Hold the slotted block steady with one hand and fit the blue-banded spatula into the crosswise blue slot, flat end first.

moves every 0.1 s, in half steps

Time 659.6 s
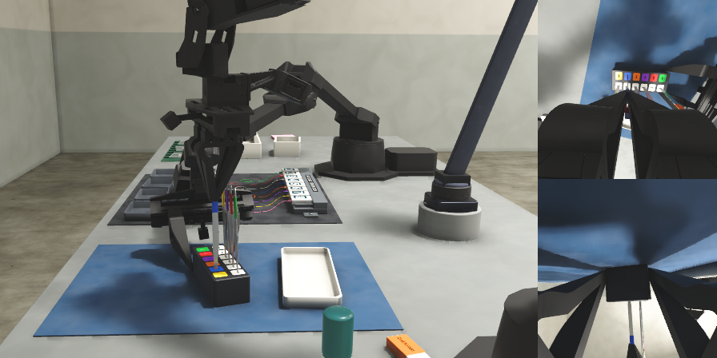C513 R480575430518556419598499521047 L481546411499600498474502596001

L498510496
hold
hold
L498500494500498500510
L498496494500500500509
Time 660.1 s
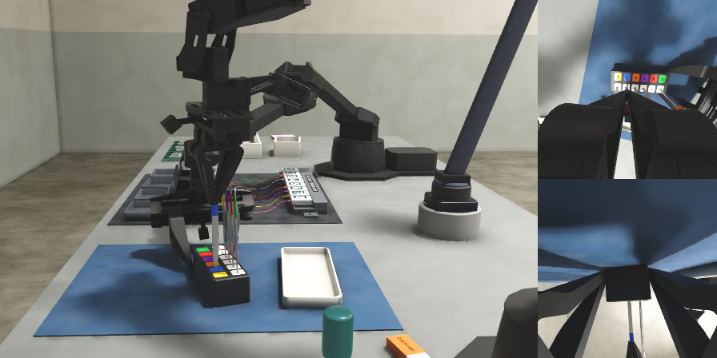C513 R480575430518556419598499521047 L481546411499600498474501596004

hold
L498490498502500502500
L496476500504500506500
L494460502504500508500
L494446504
L494430506
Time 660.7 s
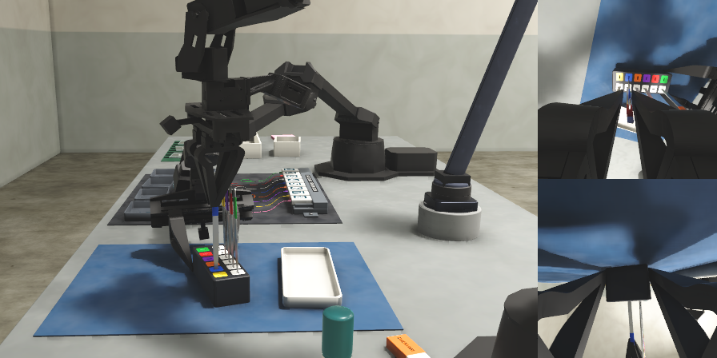C513 R480575430518556419598499521047 L481546411499600498474502596010

L494422506506500510500
L494422506
L494426504
L496432502
hold
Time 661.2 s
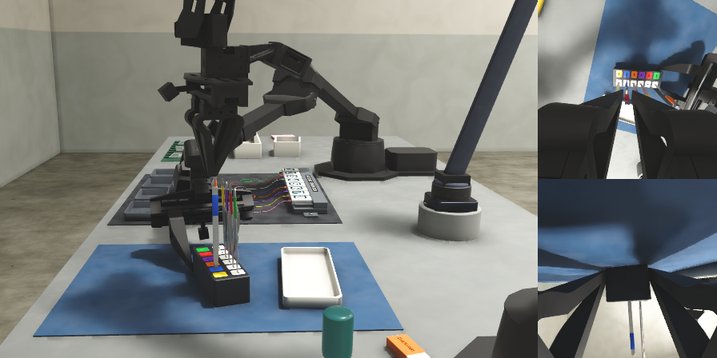C513 R480575430518556419598499521047 L481537411498600498474501596010

L498456500
hold
hold
R498474496494500502520 L502470496504500506540
R496478500 L508468492504500504540
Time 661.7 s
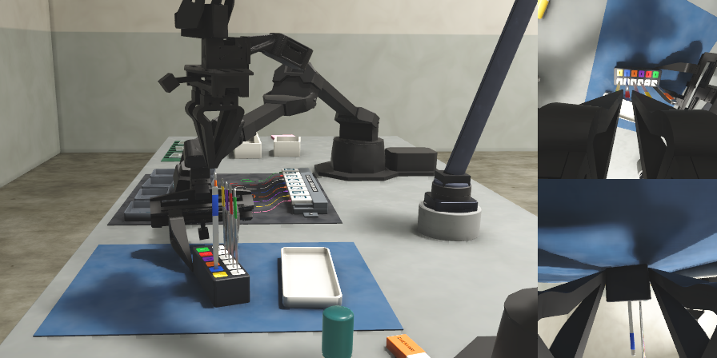C513 R480575430518556419598499521048 L481535411498600498474501596011

R492464504494502504500 L514462486504500504540
R486444510494504504500 L520458483504500504540
R479430525 L526456483502500504537
R475416537 L528454485
R471398549492504504500 L528454485
